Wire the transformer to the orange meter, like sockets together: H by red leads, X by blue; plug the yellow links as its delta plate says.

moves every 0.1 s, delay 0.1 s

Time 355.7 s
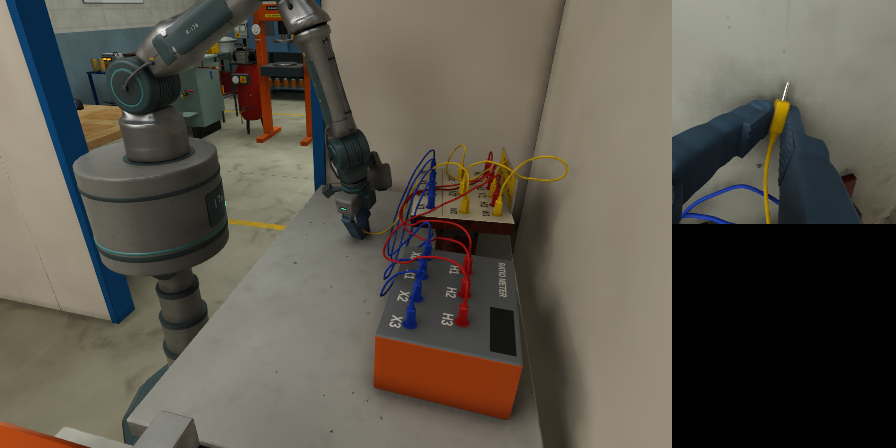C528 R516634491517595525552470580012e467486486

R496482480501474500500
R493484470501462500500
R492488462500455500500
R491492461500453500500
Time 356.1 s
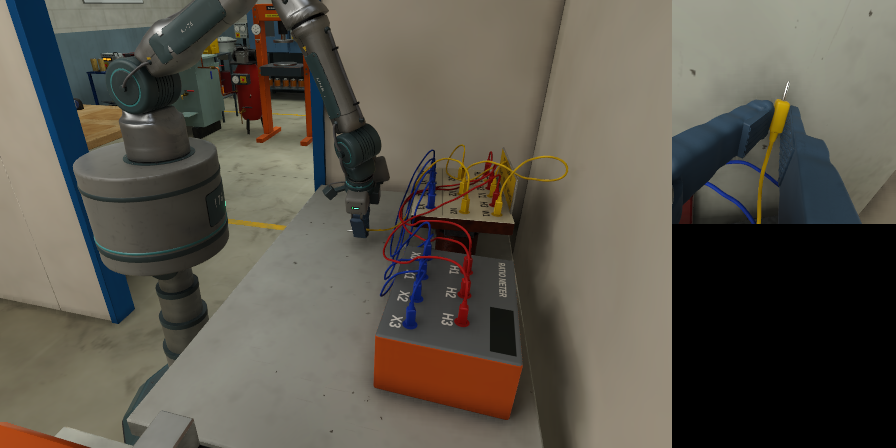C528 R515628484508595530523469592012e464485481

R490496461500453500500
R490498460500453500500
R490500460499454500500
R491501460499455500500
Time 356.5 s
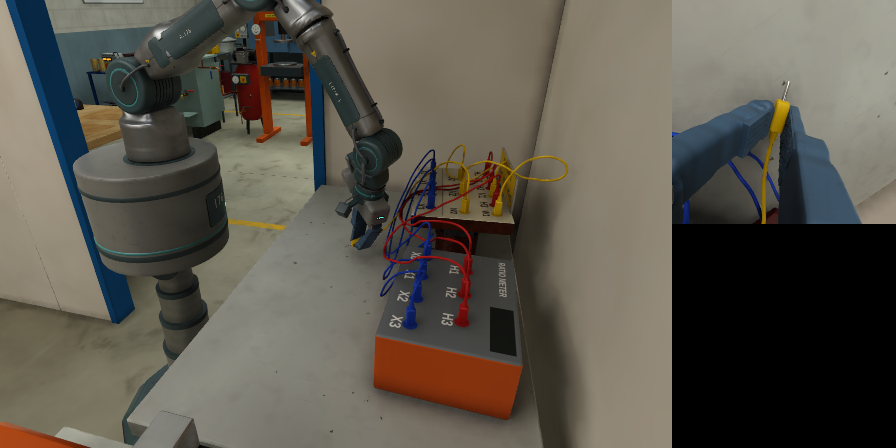C528 R511627467488595529460469586012e465490473

R491503461499456500500
R492506461499458500500
R493508467499465500500
R495509476499474500500
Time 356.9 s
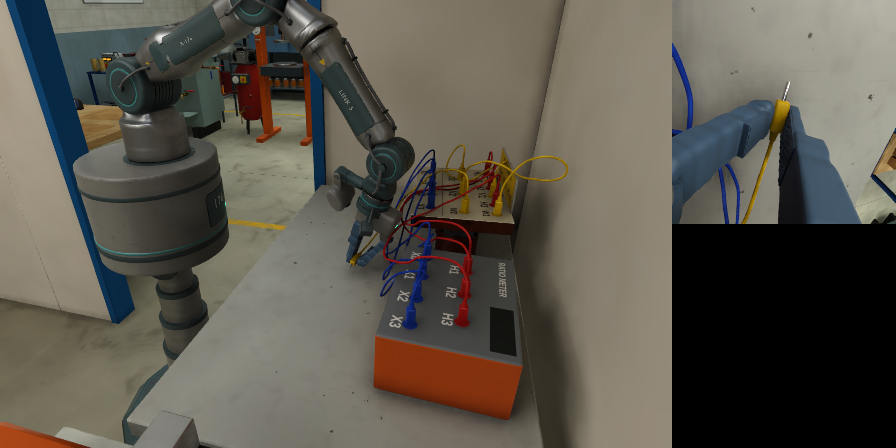C528 R507629448473595514414470541012e466496469

R497510486499483500500
R498509493499491500500
R498505498500496500500
R499501500
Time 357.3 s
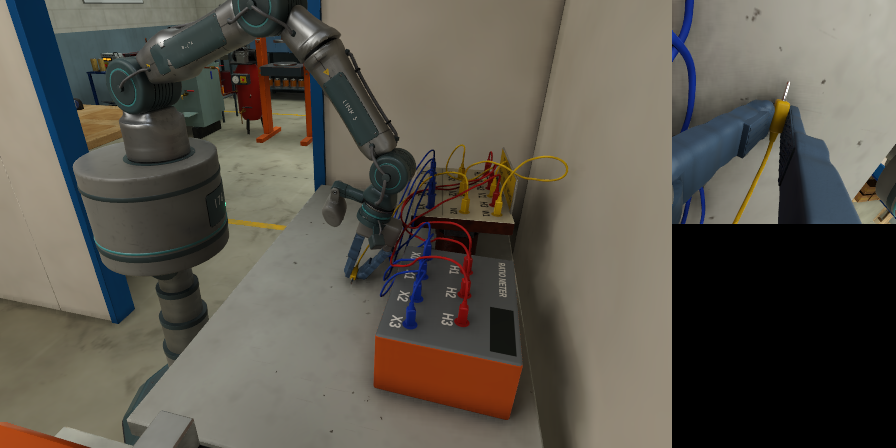C528 R505633442470595507407469522012e467501467

hold
hold
R499498502499500500524
hold
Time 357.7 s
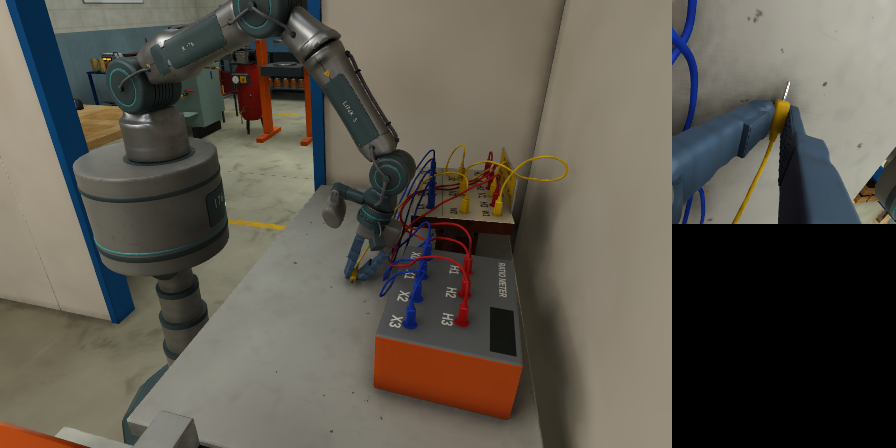C528 R505633442470595507407469521012e468501467

hold
R499499500
R501501500
hold
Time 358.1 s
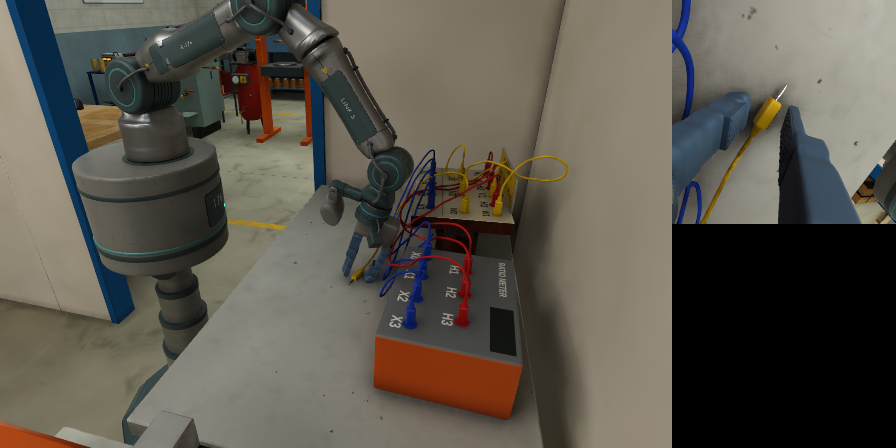C528 R505632443470595507407470521033e467500467

hold
R500502500
R499499500499500501500
R497494499498500503500
R492487498493500508500
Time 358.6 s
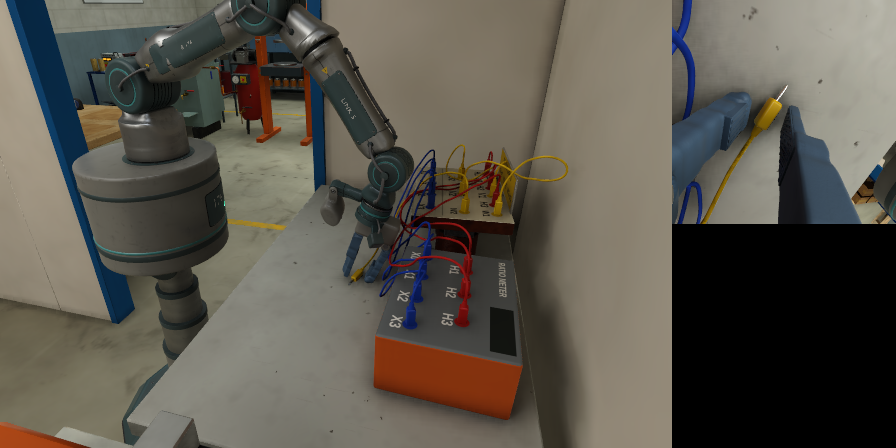C528 R505632443470595506407469521034e467500468

R483480497487499513500
R477475498480497516500
R475473497474495517500
R477473498470494515500
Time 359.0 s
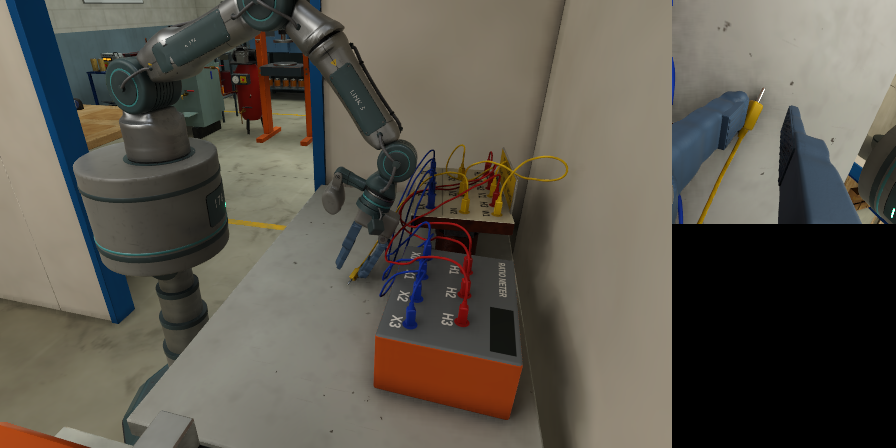C528 R499626441455589491413459526036e469498473

R479475501468493511500
R485481505468491507500
R496489510469490503500
R509498509470489499500
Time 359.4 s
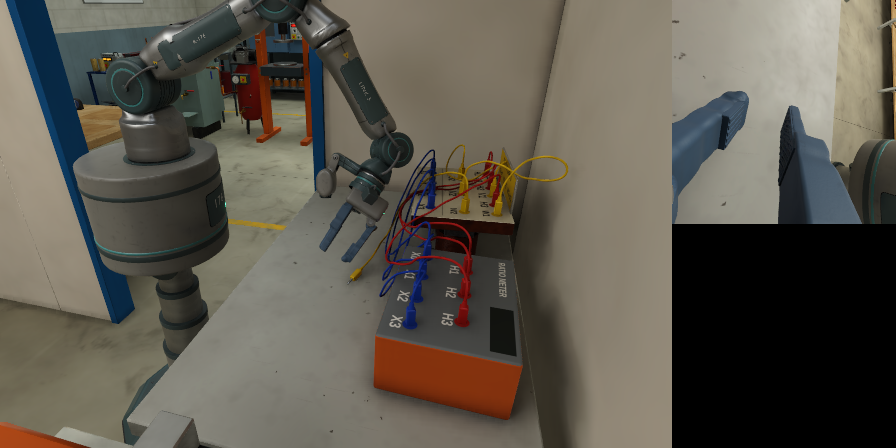C528 R491616441445568452417458536036e472496487

R520505503470487495500
R526510497473487493500
R527513493480489493500
R524513492487492495500
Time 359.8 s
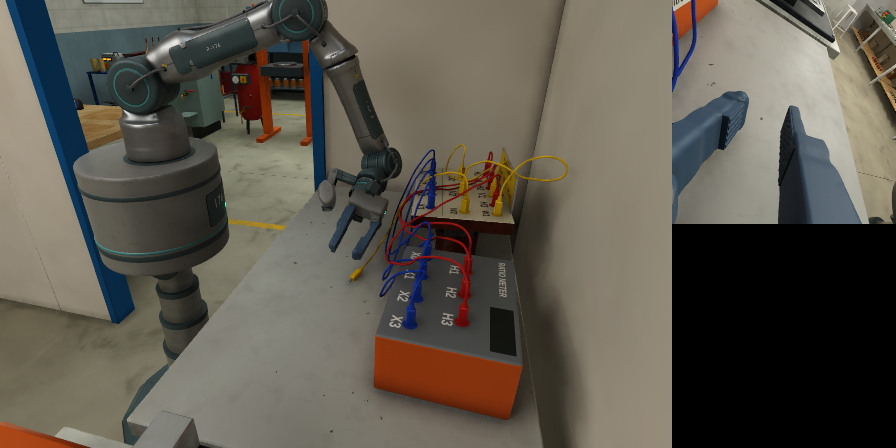C528 R498618443458543420409478536036e480507500

R517512493
R511509496
R505505498
R501502499
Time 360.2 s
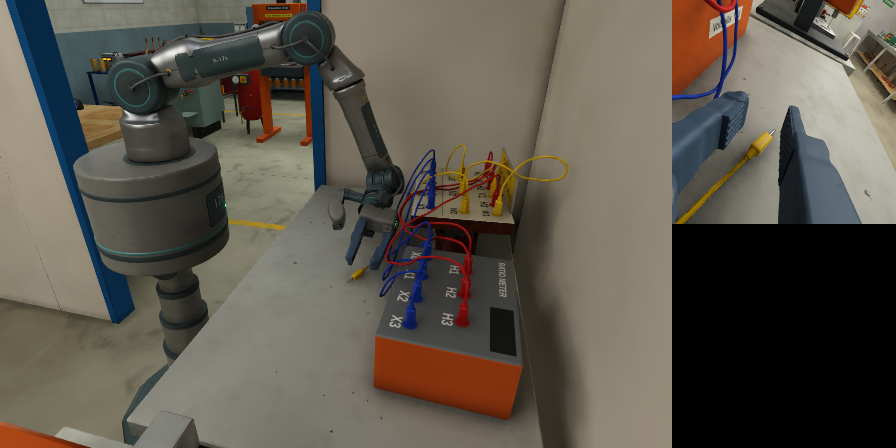C528 R507623440465535413406485532036e483518501

hold
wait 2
R499499501
R498499501500500500496
R496500503501501499500
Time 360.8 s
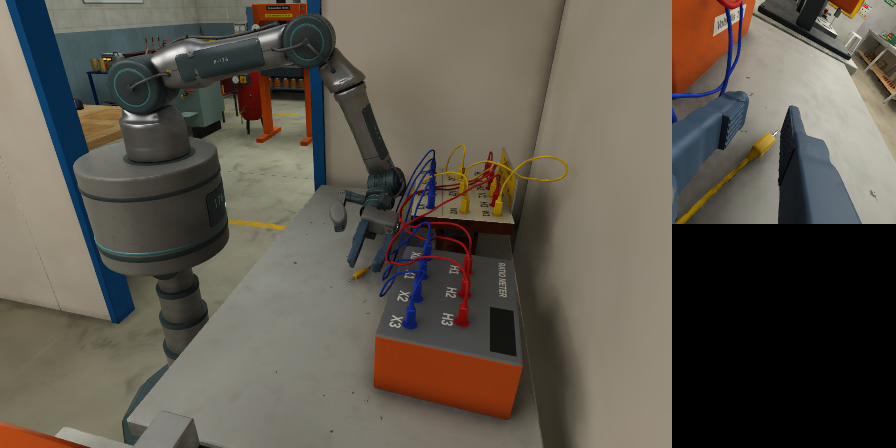C528 R507624440465535413406485531036e483518501

R494502504501502499500
R494504505502503499500
R496506504502503499500
R498506503502503498500
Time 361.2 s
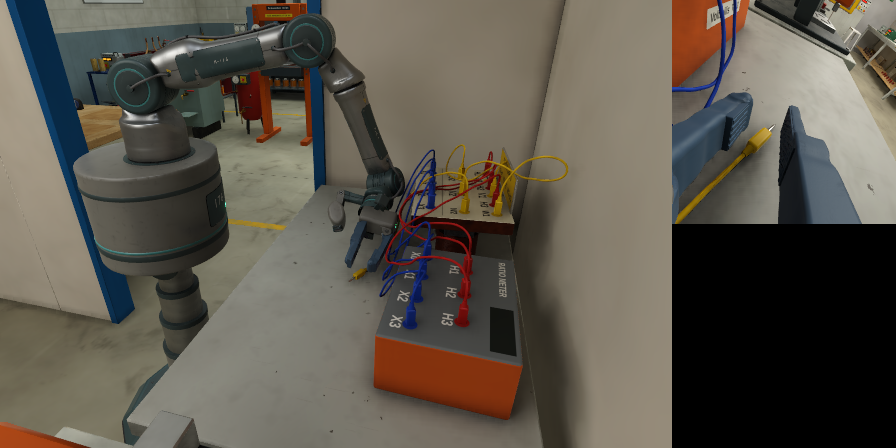C528 R505625441464537415407486533032e483518501

R499507502502503498500
R501506501
R502506500
R501504500
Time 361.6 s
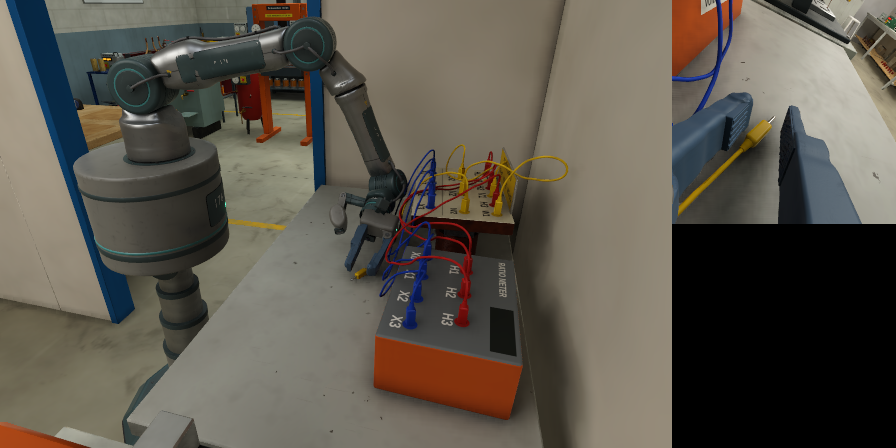C528 R506628442462540417408487536032e483520501

R501502500
R500500500
hold
hold
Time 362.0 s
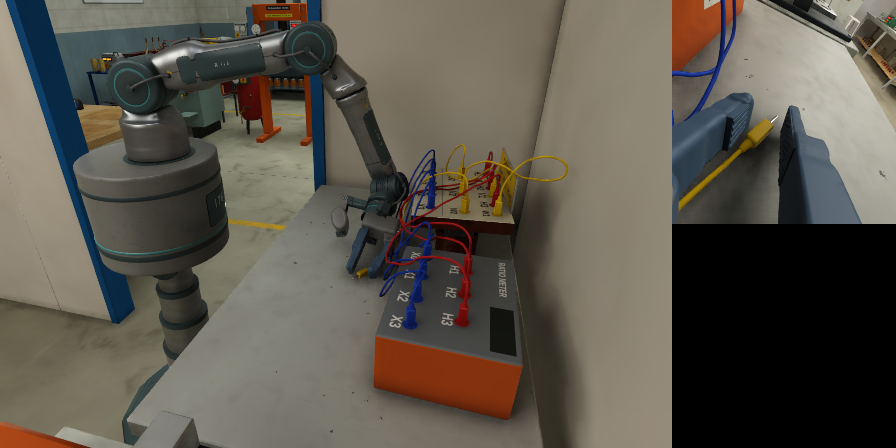C528 R506630442461540417408487537031e484522500

R501499505
R503499510
hold
R501499505
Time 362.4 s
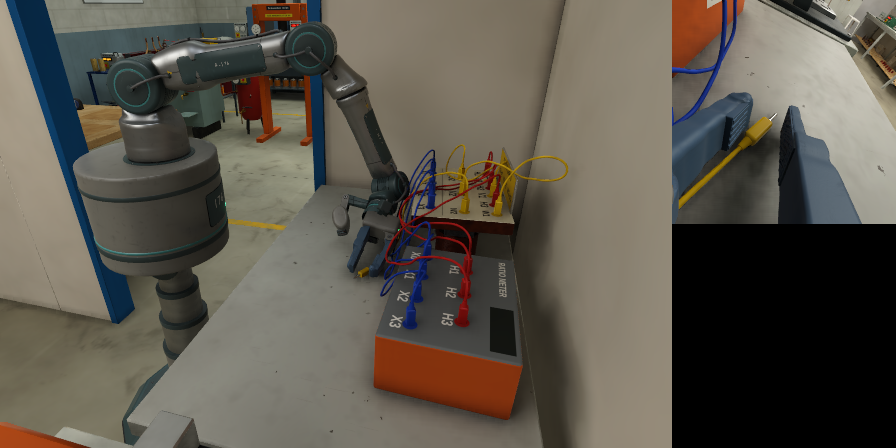C528 R507630444461540417408487537032e484522502

hold
hold
R499499501500499500468
hold
hold
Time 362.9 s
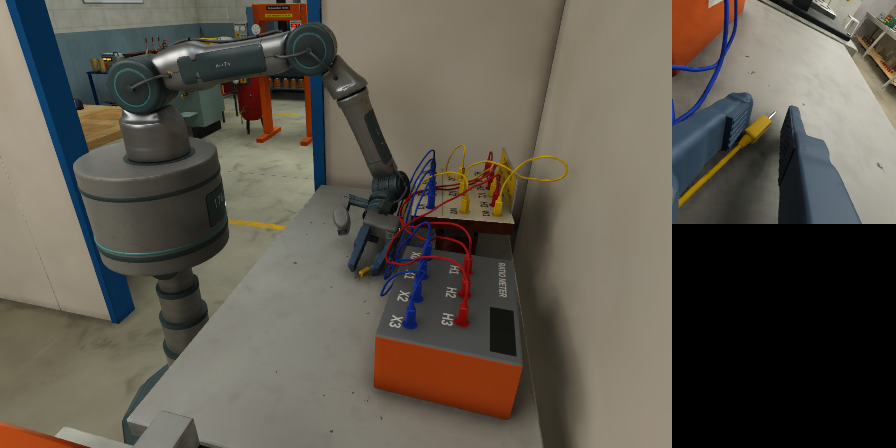C528 R507630444461540417408487537032e484523502

hold
hold
hold
hold
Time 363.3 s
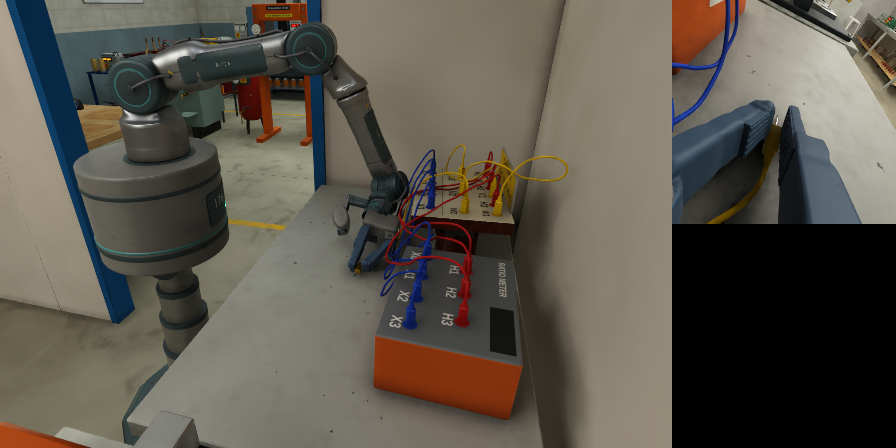C528 R507630444462540417408487536011e484522502

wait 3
R500498500
hold
hold
R499499500
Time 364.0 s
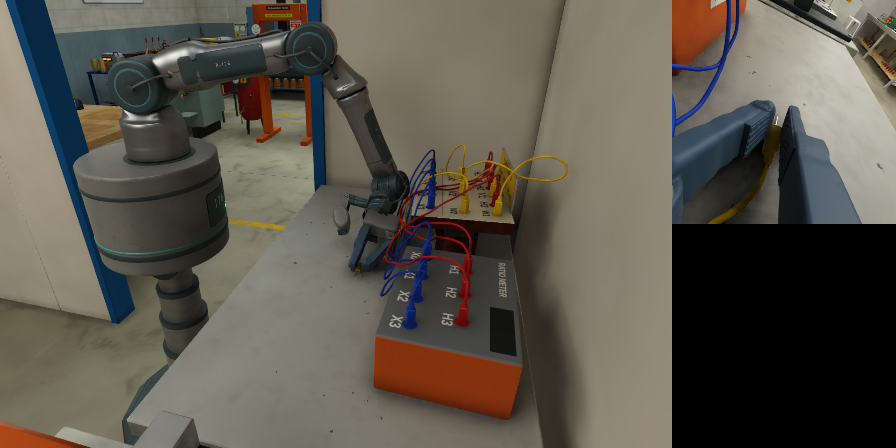C528 R508630444462540417408487536011e484522502

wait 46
R500498506
R502498512
R503498516
R502498515
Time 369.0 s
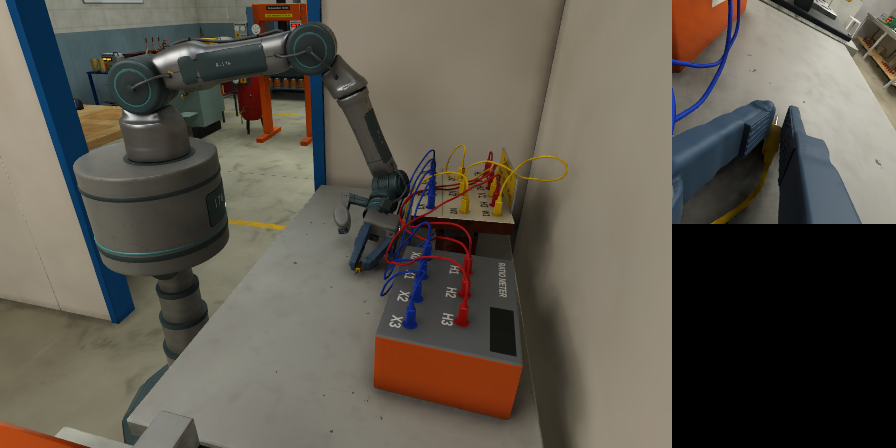C528 R508630446462540417408487536011e484522504

R501498513
R500499509
hold
R499499501
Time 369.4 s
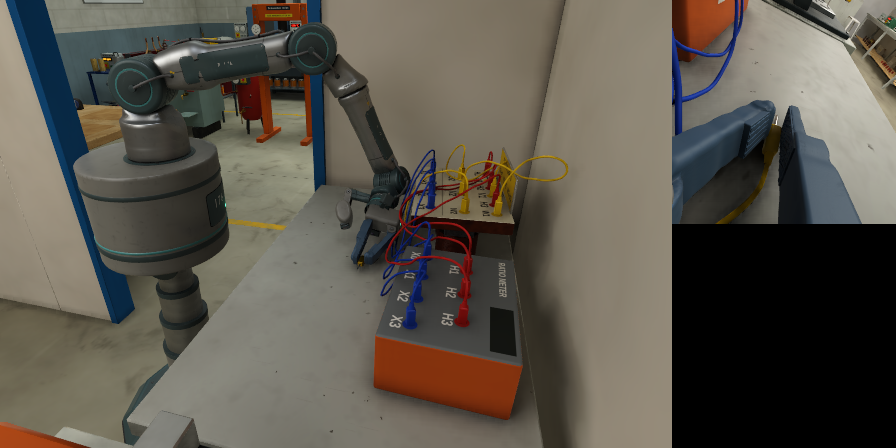C528 R509630452462540417408487536011e484523507

hold
hold
R499499501500500500512
hold
hold
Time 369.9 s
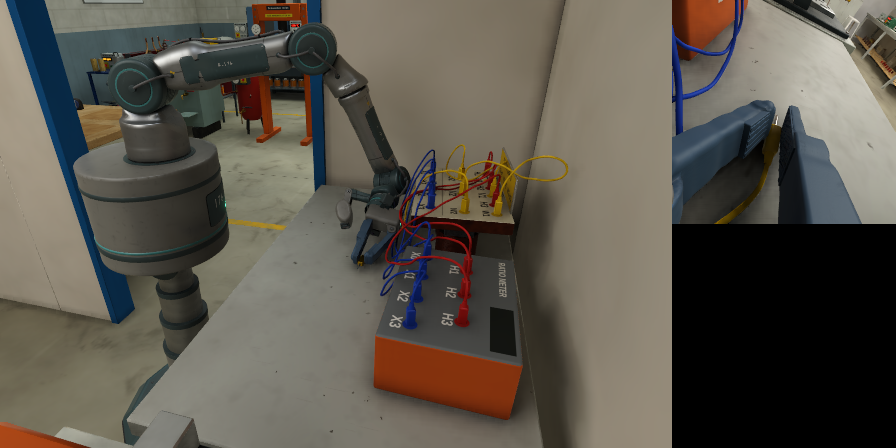C528 R509630452462540417408487536014e484523507

R498498500
hold
R499499502
R501500505
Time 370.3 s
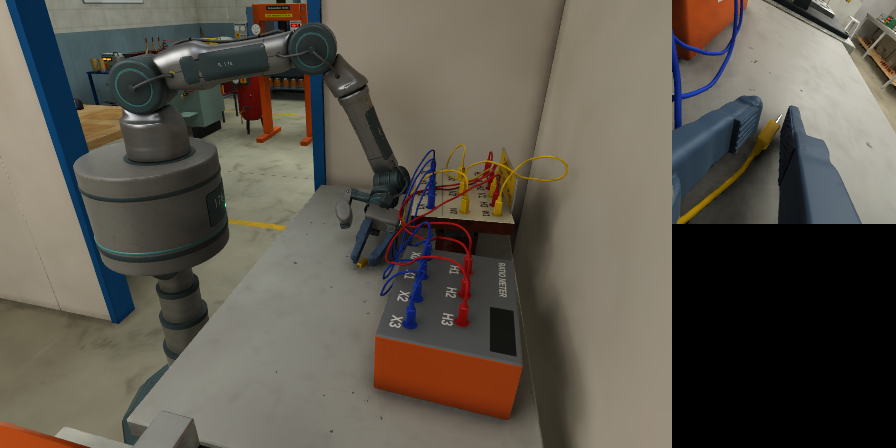C528 R509630452462540417408487536023e484523508

R502501506
R501500506
hold
hold
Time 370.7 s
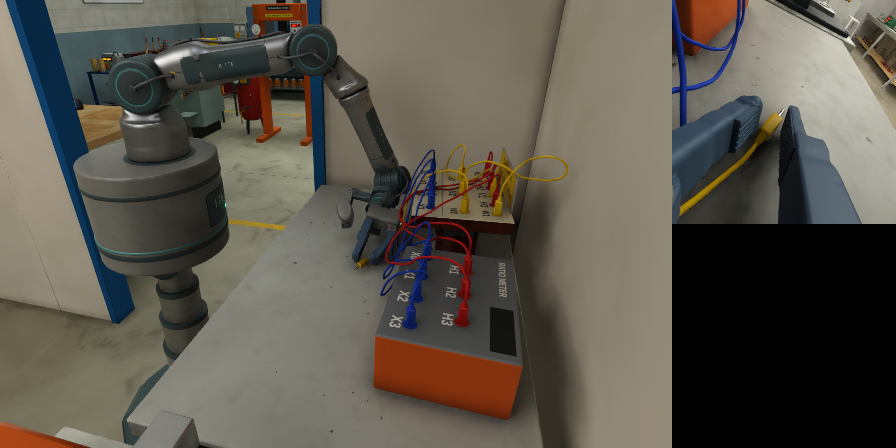C528 R510630454462540417408487536023e484524509

R499499500
hold
hold
R499500500
R499501499
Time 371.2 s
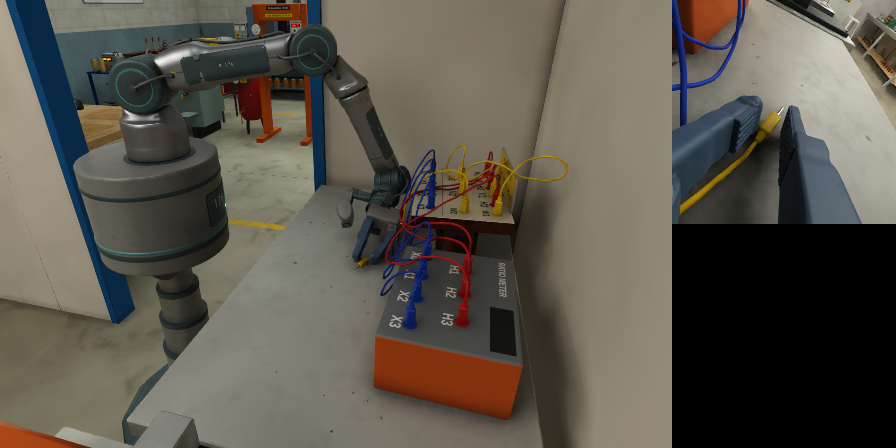C528 R510630454462540417408487536023e484524509

hold
hold
R498500499500500500477
hold
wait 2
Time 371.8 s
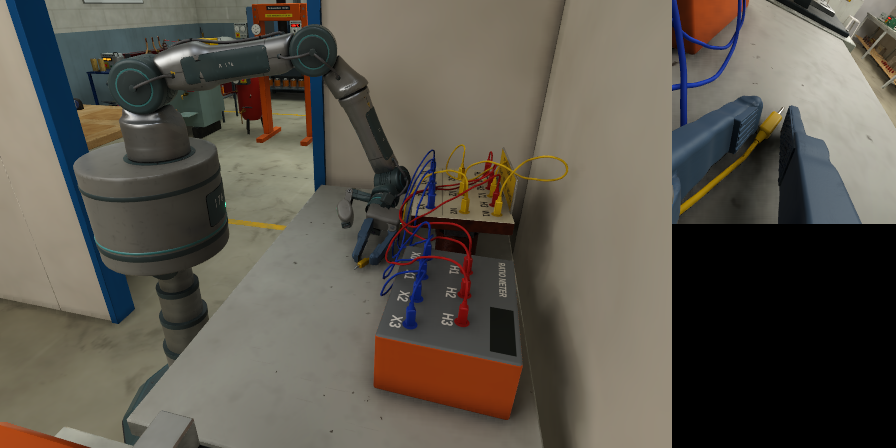C528 R510630454462540416408487536020e485524509

hold
hold
hold
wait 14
R496491501501501500500
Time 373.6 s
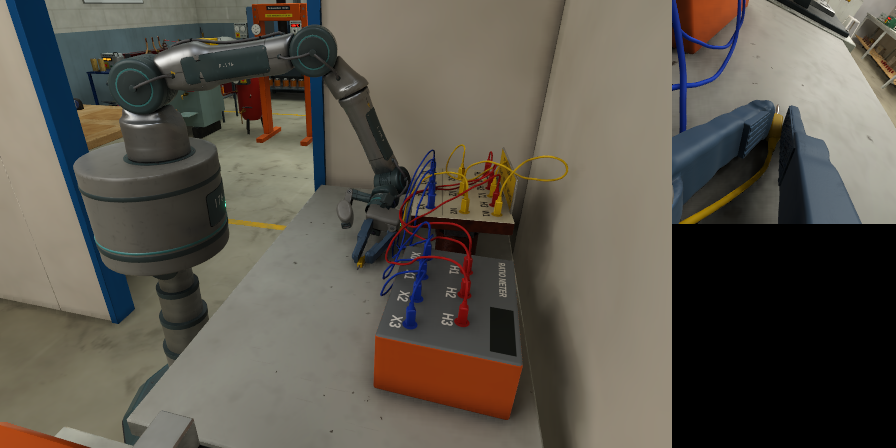C528 R510631454462540417408487536011e485524509

R493481502501502499500
R492467504502504493500
R492458506503507488500
R497448509504511483500
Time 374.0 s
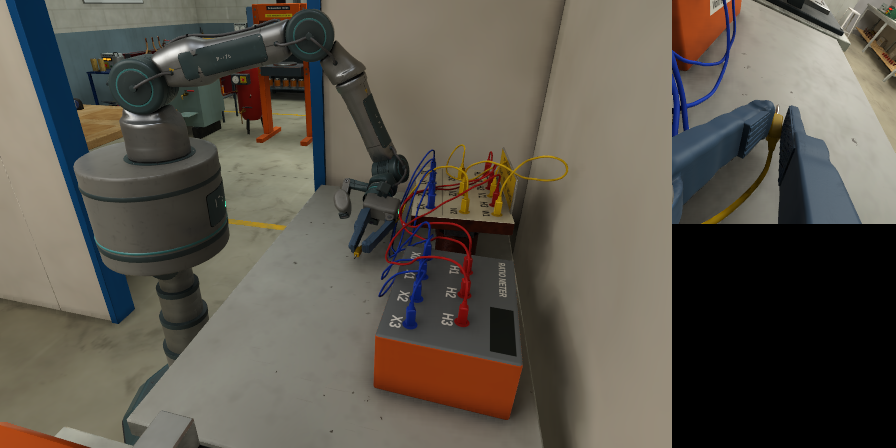C528 R508622455462544419408492539011e483516509

R503445510505513479500
R511445512506515477500
R518447513507516476500
R525452515508517475500
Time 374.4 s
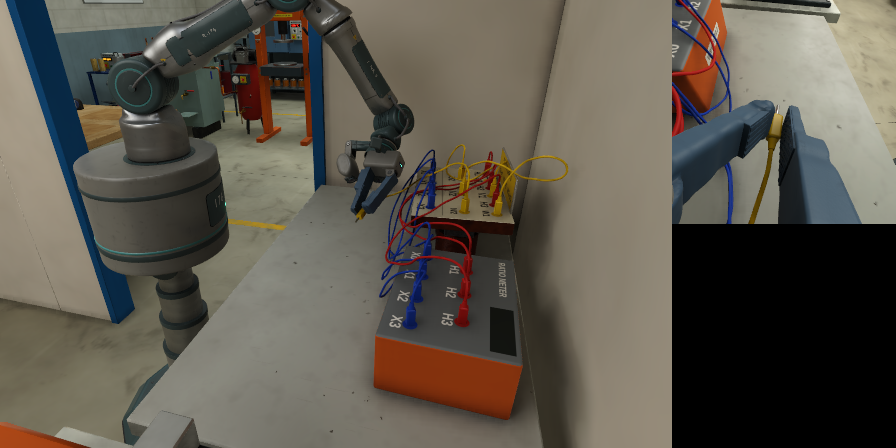C528 R510600460463561430418515556011e473491508

R529456515508517475500
R532460515508517475500
R534462515508517475500
R537465516509518475500
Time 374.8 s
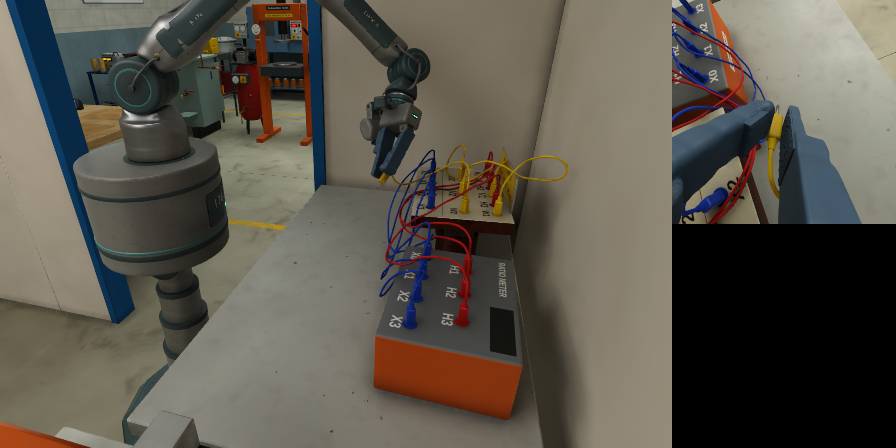C528 R523583466473579445444533576011e463477506

R539467517510518475500
R542471518511518475500
R545474519511518475500
R548479520511518476500
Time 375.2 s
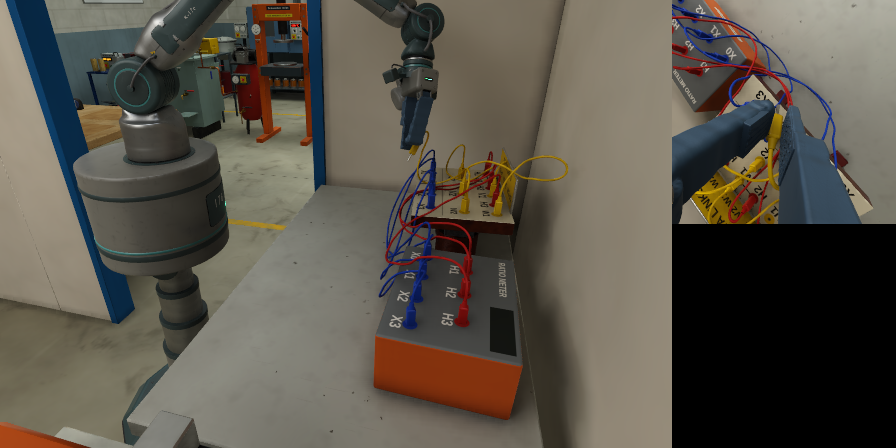C528 R540570473492592462478535591011e458472504

R551483521512517477500
R553488522513516477500
R556491523513516478500
R558496524513516479500
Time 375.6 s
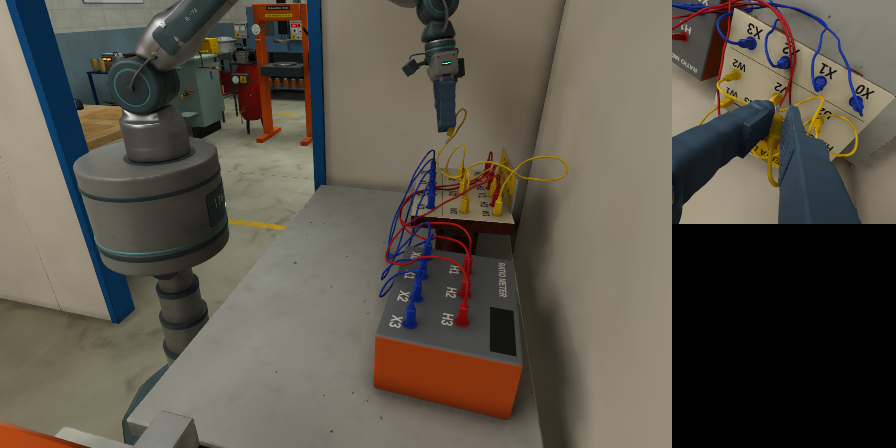C528 R562563481515596477512521597011e460473503

R558501524512514481500
R549507520510511484500
R537511515508507488500
R522513509504504493500
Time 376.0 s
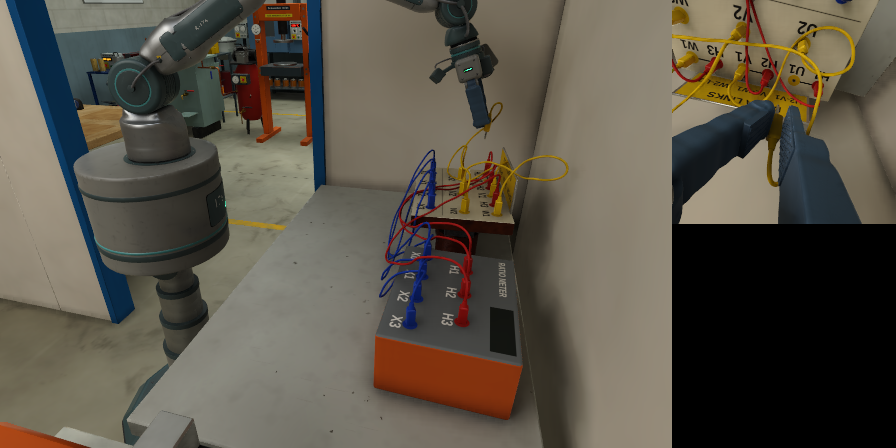C528 R584564489535593488533501594011e467483504

R510513505
R503510502500500499500
R500507501
hold
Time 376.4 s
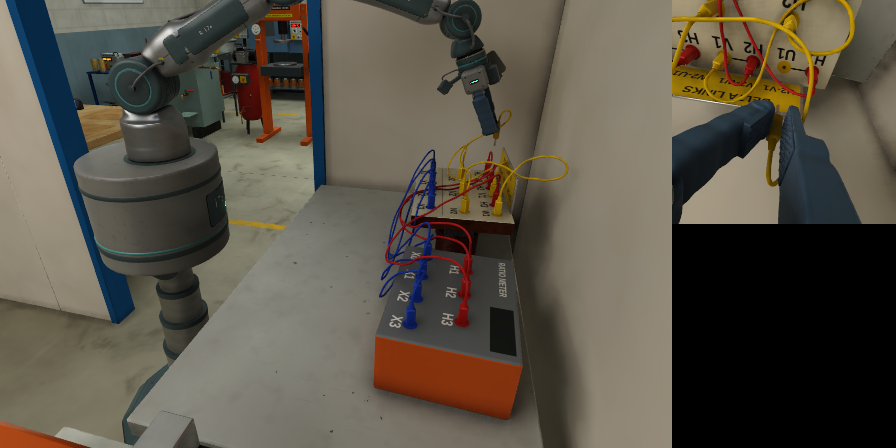C528 R589569491538592489535497594011e471488504

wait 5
R498499500
hold
hold
hold
R493499503
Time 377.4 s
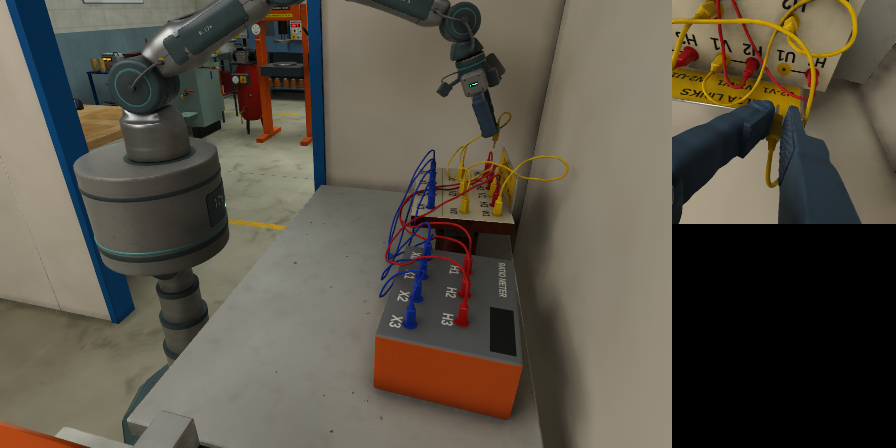C528 R589570491538592489535497594011e471488504

R488499506
R487501506
R491506504
R495517502
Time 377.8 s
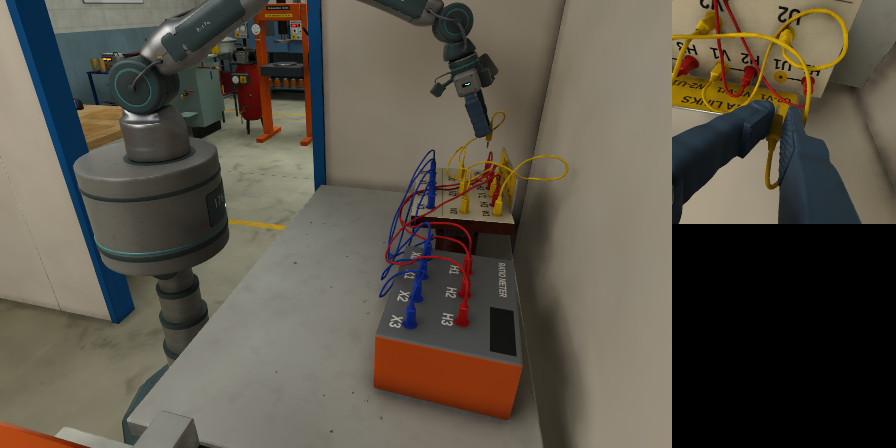C528 R585570493538592489535497594011e469485505

R498525501
R499530501
R498531500
R498525500
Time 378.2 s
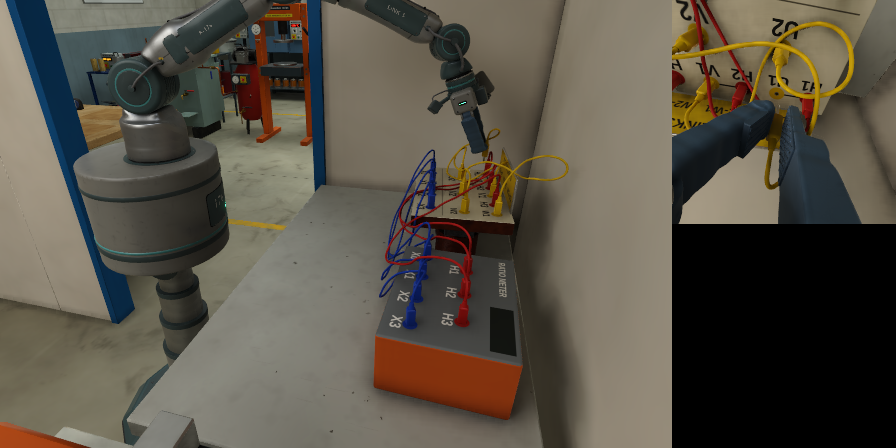C528 R585580493538592489535497594011e471487505

R499518500
R502509498
R505504497
R506499496
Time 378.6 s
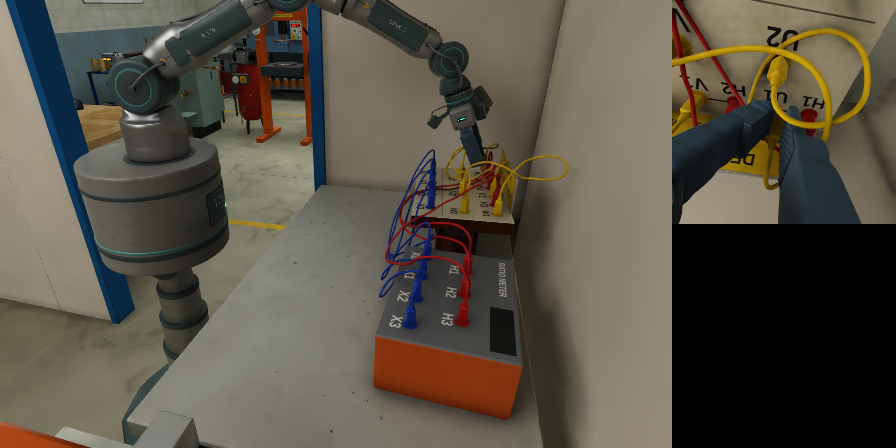C528 R586589493538592489535497594011e473491505

R505496496
hold
hold
hold
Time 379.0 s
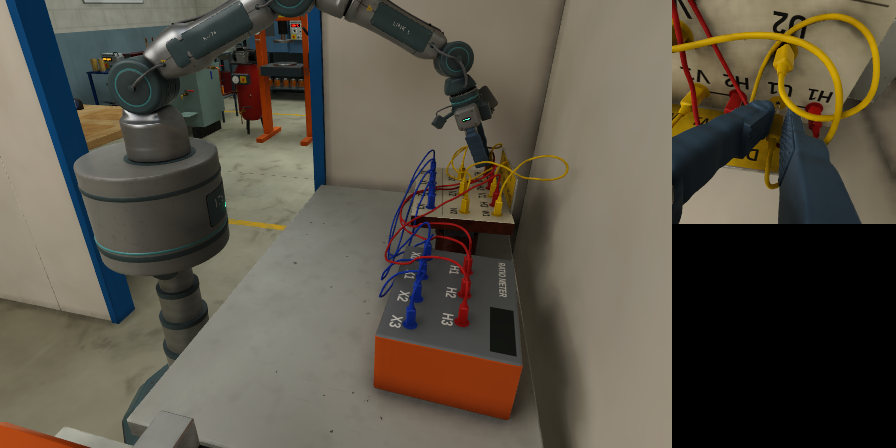C528 R588588491538592489535497594011e474494504

hold
R498500500
R498502500
R500503499
R502504499
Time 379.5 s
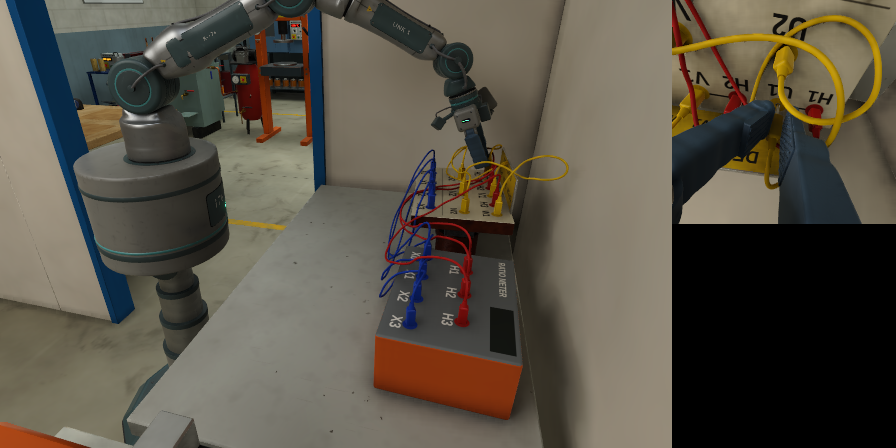C528 R587589491538592489535497594011e474494504

R502504499
R500504500
R498505501
R497505501
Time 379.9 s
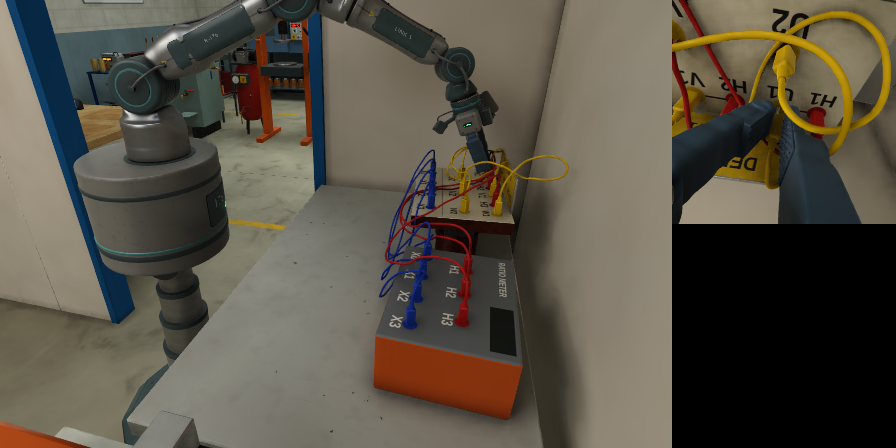C528 R589591491538592489535497594011e475496504

R498504501
hold
hold
hold
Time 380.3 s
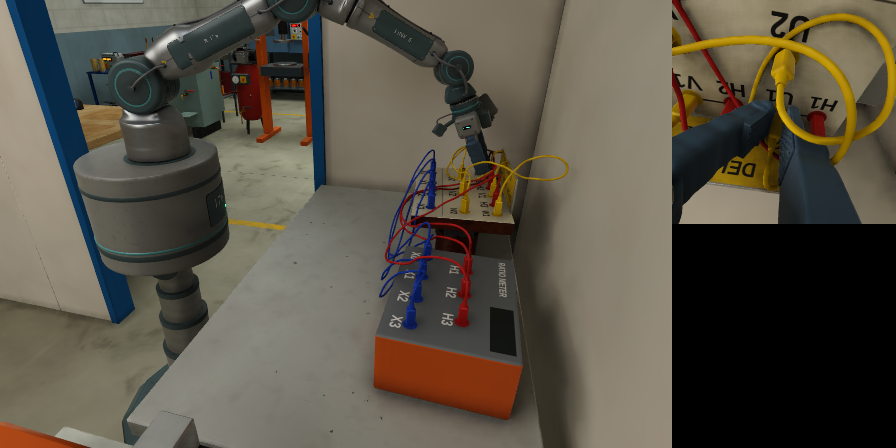C528 R588593491539592489535497594011e475496504

R498505500
R499509500
R499512500
R499514500
R499512500
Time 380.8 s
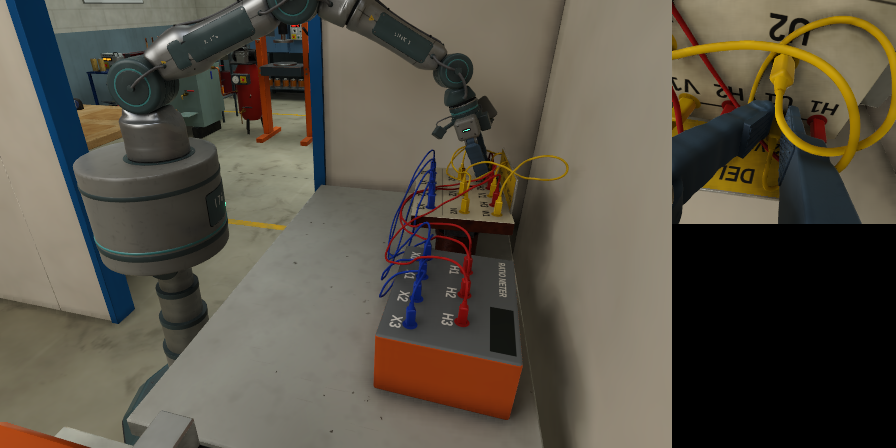C528 R588594491539591489535497594011e476498504

R499513500
hold
R498512500
R498507500
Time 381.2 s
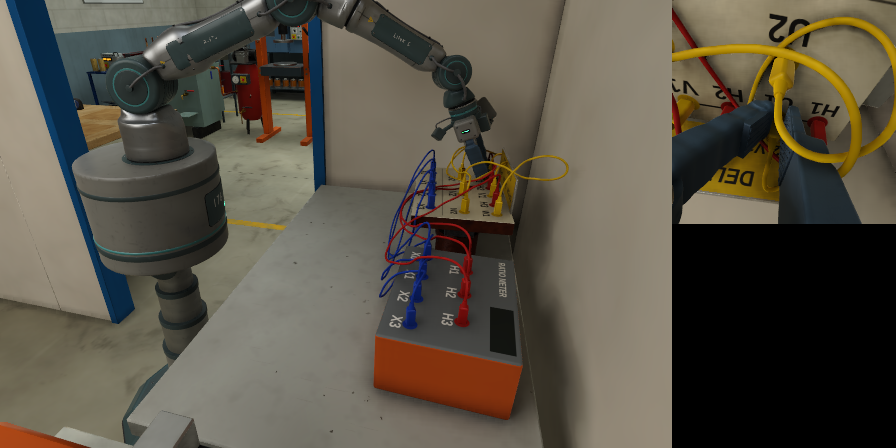C528 R589595491540591488535497594011e476498504

R498501500
R498499500
R499497500
hold
